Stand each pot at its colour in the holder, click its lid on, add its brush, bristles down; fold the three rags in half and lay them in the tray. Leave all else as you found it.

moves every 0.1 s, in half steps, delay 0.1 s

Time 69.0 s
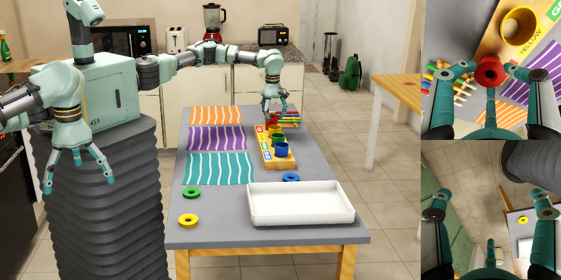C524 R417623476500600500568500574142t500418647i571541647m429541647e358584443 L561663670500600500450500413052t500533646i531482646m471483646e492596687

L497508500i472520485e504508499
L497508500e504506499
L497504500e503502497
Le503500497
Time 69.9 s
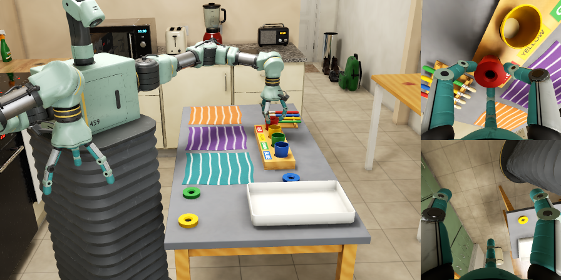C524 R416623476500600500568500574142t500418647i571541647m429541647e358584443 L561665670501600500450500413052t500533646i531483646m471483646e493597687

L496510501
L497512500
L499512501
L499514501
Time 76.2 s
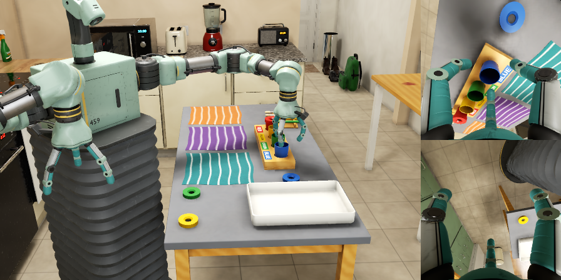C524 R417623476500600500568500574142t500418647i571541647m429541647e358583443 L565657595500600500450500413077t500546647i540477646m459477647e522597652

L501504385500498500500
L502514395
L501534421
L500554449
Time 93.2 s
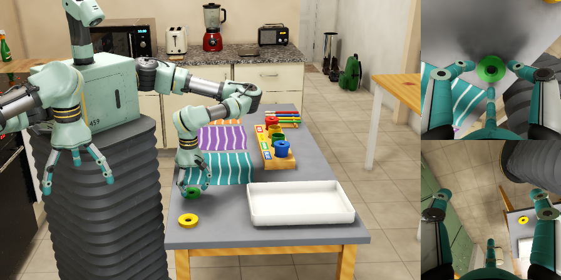C524 R416623476500600500568500574142t500418647i571541647m429541647e358583443 L480680554500600500451500413070t500544647i537479647m463479647e528619605

L500516503
hold
hold
Lt500496500i496502500m504502500
Lt500495500i496503500
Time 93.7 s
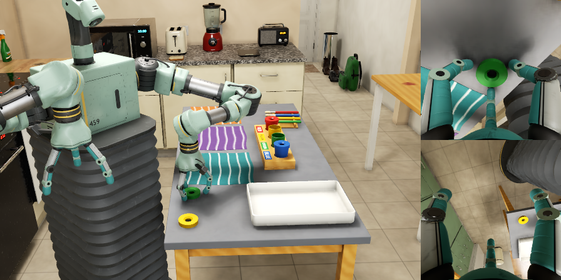C524 R416623476500600500568500574142t500418647i571541647m429541647e358583443 L480682554500600500451500413072t500544646i538478647m462478647e528621605

Lt500495500i495503500m505502500
Lt500495500i495503500m505502500
Lt500495500i495503500m505502500
Lt500495500i495503500m505503500
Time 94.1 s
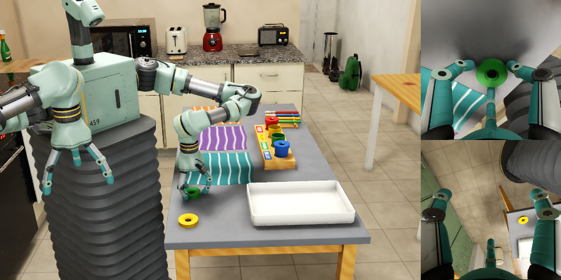C524 R416623476500600500568500574142t500418647i571541647m429541647e358583443 L480682554500600500451500413063t500538647i535480647m464480647e528621605

Lt500495500i495503500m505503500
Lt500495500i495503500m505503500
Lt500500499i499501500m505503500
Lt500495499i492505498m508504498
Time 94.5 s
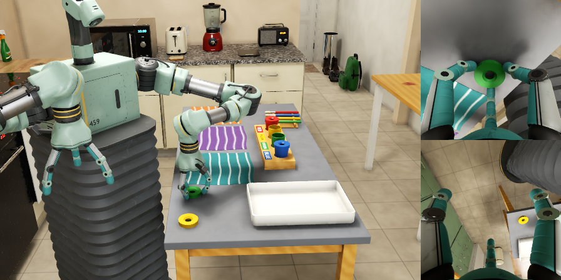C524 R416623476500600500568500574142t500418647i571541647m429541647e358583443 L480682554501600500451500413057t500534647i533481647m467481647e528620605

Lt500486495i480511492m519511493
Lt500477491i470517486m528516487
Lt500475490i469518485m529517486
hold
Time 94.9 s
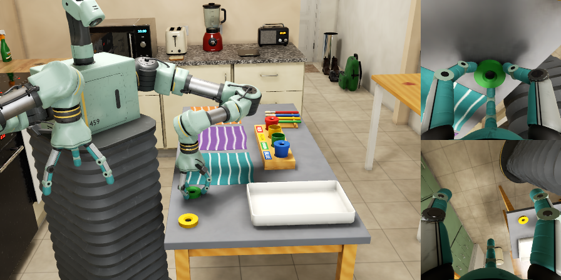C524 R416623476500600500568500574142t500418647i571541647m429541647e358583443 L480682554500600500451500413053t500532646i530481646m469483646e528621605

hold
L499488501t500477491
L499476501i470519486
L500462500
L500450503
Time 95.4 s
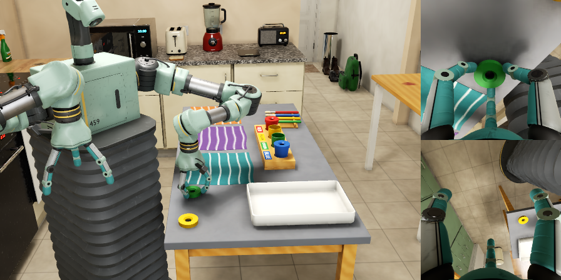C524 R416623476500600500568500574142t500418647i571541647m429541647e358583443 L480680554500600500451500413052t500532646i530481646m469483646e528619605

L500432503i471520485
L501412504
L511398512
L526396525
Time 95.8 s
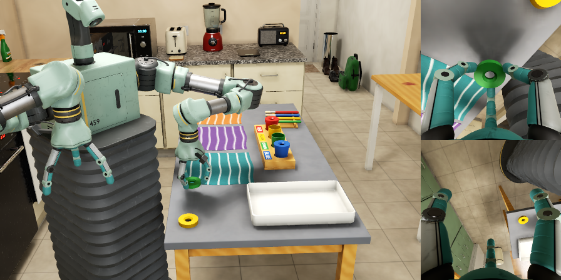C524 R416623476500600500568500574142t500418647i571541647m429541647e358583443 L480668554500600500451500413052t500532646i530482646m469483646e530610604

L551420548501500501500
L572450567
L587478584
L593492588
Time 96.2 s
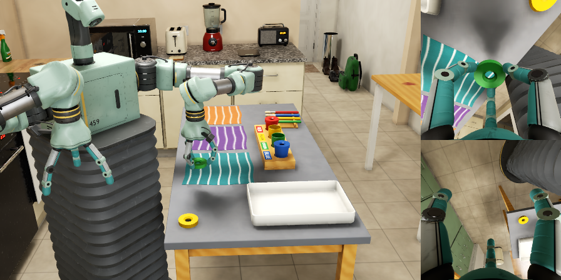C524 R416623476500600500568500574142t500418647i571541647m429541647e358583443 L489656562500600500451500413052t500532646i531482646m469483646e531601622

L593498588
L594498585
L594498585i471520486m529515487
L594498585
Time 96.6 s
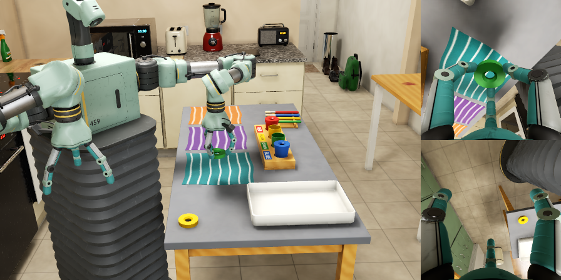C524 R416623476500600500568500574142t500418647i571541647m429541647e358583443 L505655577499600500451500413052t500532646i531482646m469483646e525599647

L592498587
L592498587
L593498588
L593498588
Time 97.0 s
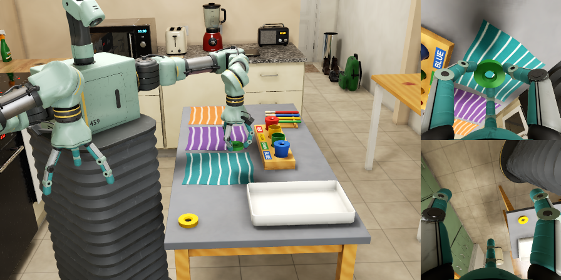C524 R416623476500600500568500574142t500418647i571541647m429541647e358583443 L521656591499600500451499413052t500532646i531482646m470482646e516597663

L592498587
L594498585
L594496585
L594496585i470520485m527517487
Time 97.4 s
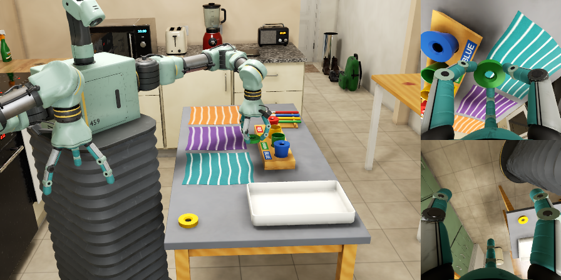C524 R417623476500600500568500574142t500418647i571541647m429541647e358583443 L538656606499600500451499413052t500532646i531482646m470482646e510597671

L591496585
L588498582
L580498576
L569500564
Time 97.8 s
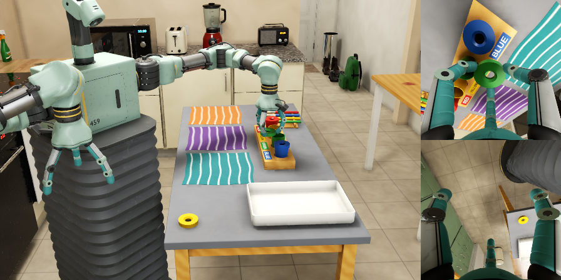C524 R417623476500600500568500574142t500418647i571541647m429541647e358583443 L554656620499600500451499413052t500532646i531483646m470482646e508597674

L546506545
L524514524
L507512510
L500506503
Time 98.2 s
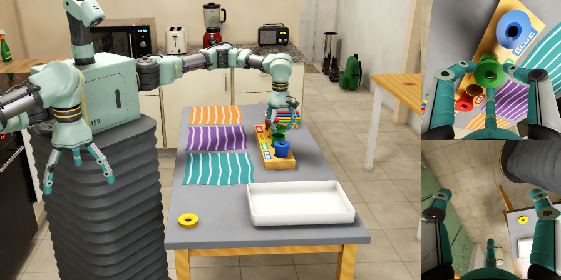C524 R417623476500600500568500574142t500418647i571541647m429541647e358583443 L562658627499600500451499413052t500532646i531483646m470482646e508597673

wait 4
L496496498
hold
L496494498
hold
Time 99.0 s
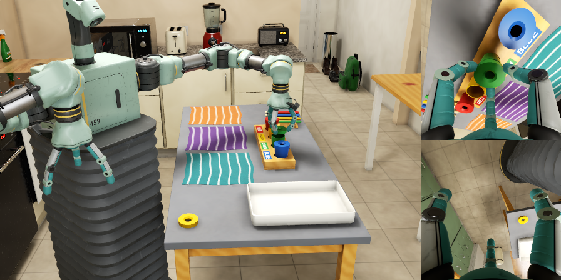C524 R417623476500600500568500574142t500418647i571541647m429541647e358583443 L562658627499600500451500413052t500532646i531483646m470482646e508597673

hold
hold
L496506498t500476490m527518487
L494514500
L494518500
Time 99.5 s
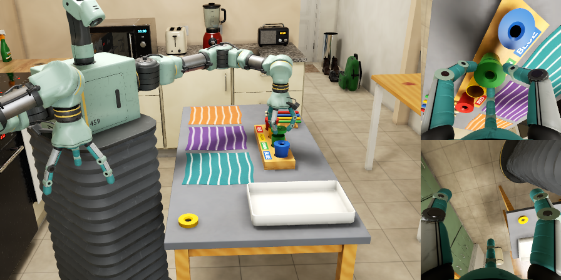C524 R417623476500600500568500574142t500418647i571541647m429541647e358583443 L562659627499600500451500413052t500532646i531483646m470483646e508597673

L497516500
L497512500
L497510500
L497510500
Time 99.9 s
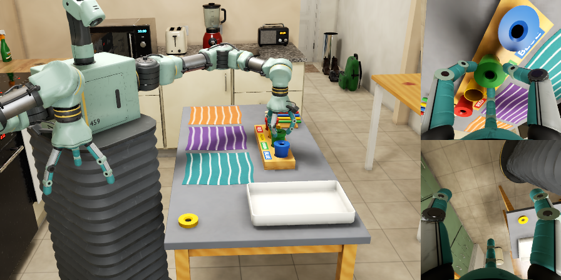C524 R417623476500600500568500574142t500418647i571541647m429541647e358583443 L562662627499600500451500413052t500532646i531482646m470483646e508598673

L497510500
L497510500
L497510500
hold
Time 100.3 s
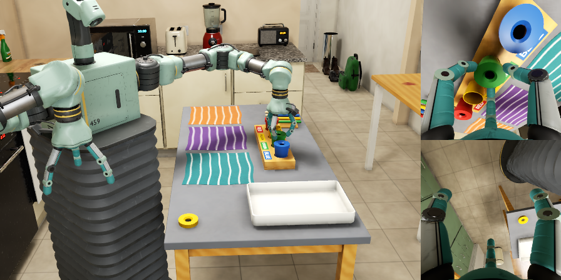C524 R417623476500600500568500574142t500418647i571541647m429541647e358583443 L562664627499600500451500413052t500532646i531482646m470483646e508598673

hold
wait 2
L497504500
L497508500
L497510500
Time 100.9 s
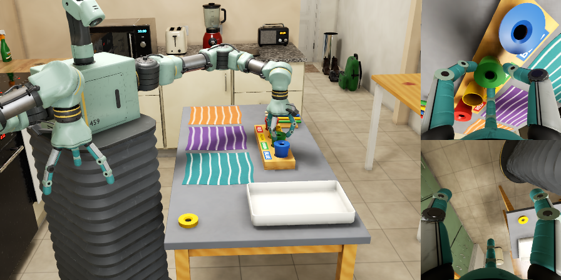C524 R416623476500600500568500574142t500418647i571541647m429541647e358583443 L562665627500600500451500413052t500532646i531482646m470483646e508598673

L496514501
L496516501500500500500
L497518500
hold
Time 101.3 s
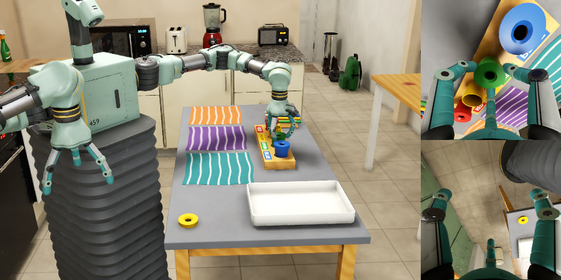C524 R416623476500600500568500574142t500418647i571541647m429541647e358583443 L562665627500600500451500413052t500532646i531482646m470483646e508598673

Lt500477491i469517486m528516487
L497516503
hold
L497516503
hold
